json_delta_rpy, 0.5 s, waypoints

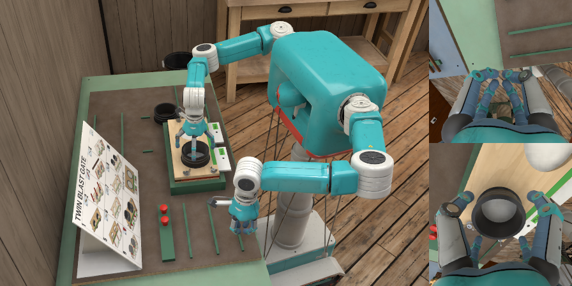R 480 -14 141, -1 0 -100, -93 36 0, 111, tips 0 -62 123, 63 0 123, 0 62 123, -63 0 124. L 472 407 189, 1 0 -100, 45 -89 0, 12, tips 0 13 123, 13 0 123, 0 -13 123, -13 0 123. Base. Camera 797 1040 1135, -26 -70 -67, -94 33 2

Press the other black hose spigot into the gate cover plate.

{"right": {"position": {"x": 17.2, "y": -194.9, "z": 14.8}, "rotation": {"roll": 0.2, "pitch": -0.4, "yaw": -22.3}, "thumb": {"thumb_x": 0.0, "thumb_y": -0.5, "thumb_z": 0.1}, "index": {"index_x": -0.1, "index_y": 0.0, "index_z": 0.0}, "middle": {"middle_x": 0.0, "middle_y": -0.4, "middle_z": -0.1}, "ring": {"ring_x": -0.6, "ring_y": 0.0, "ring_z": -0.2}}, "left": {"position": {"x": -0.1, "y": -0.1, "z": 0.1}, "thumb": {"thumb_x": 0.0, "thumb_y": -0.5, "thumb_z": -0.4}, "index": {"index_x": 0.3, "index_y": 0.0, "index_z": 0.1}, "middle": {"middle_x": 0.0, "middle_y": 0.5, "middle_z": 0.0}, "ring": {"ring_x": 0.3, "ring_y": 0.0, "ring_z": 0.2}}}
